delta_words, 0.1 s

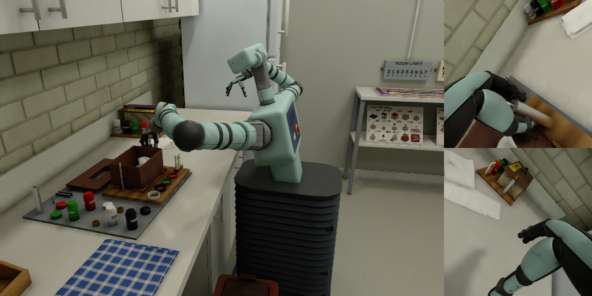R 74 447 1846, 0 100 0, -95 0 30, 81, tips 13 -10 103, 18 89 104, 3 90 105. L -297 536 1303, -5 100 3, 85 6 -52, 25, tips 13 -20 104, 20 -58 105, 6 -57 105. Base. Camera 640, 0 38 93, 100 1 0

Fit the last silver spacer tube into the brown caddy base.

R right 0 tipaway 0t500500500 L up 21t500500500i500501500m500500500 B500500500
